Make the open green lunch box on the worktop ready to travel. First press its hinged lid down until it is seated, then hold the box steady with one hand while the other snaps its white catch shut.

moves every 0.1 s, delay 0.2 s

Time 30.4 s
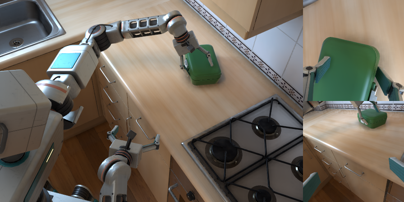C551 R493766430521547586597500476144e470767296 L558786532547587486412545484102e447751543

L483458495499500501525
L472457491
L463465488
L455474484
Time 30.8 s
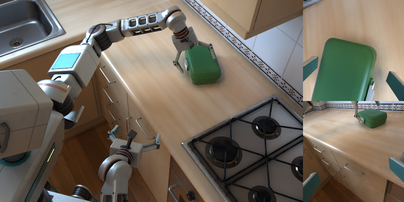C551 R493766430521547586597500476144e470767296 L554777532545588486411543483144e446750543

L451478481
L455484481
L465489485
L479495491
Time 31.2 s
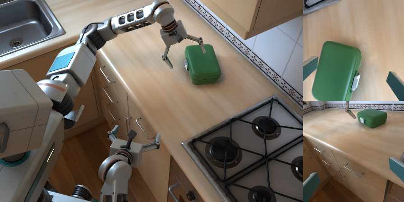C551 R493766430521547586597500476144e470767296 L539767526546588486412543483144e437753546

L490498495
hold
hold
hold
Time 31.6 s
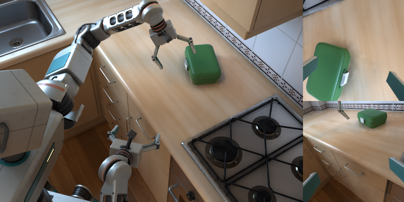C551 R493766430521547586597500476144e470767296 L532764523545588486411543482144e434754546

hold
L500501500
hold
hold
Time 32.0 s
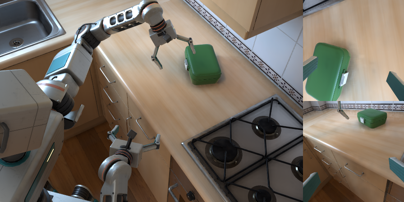C551 R493766430521547586597500476144e470767296 L532765523545588486411542483144e434754546

L500501500
hold
hold
hold
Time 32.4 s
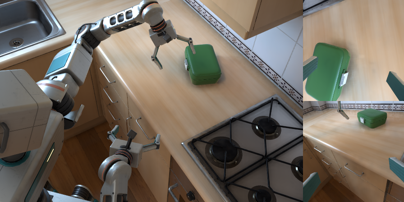C551 R493766430521547586597500476144e470767296 L532765523545588486411542483144e434754546

hold
hold
hold
hold
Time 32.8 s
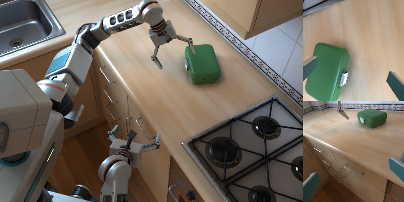C551 R493766430521547586597500476144e470767296 L532765523545588486411542483144e434754546

done
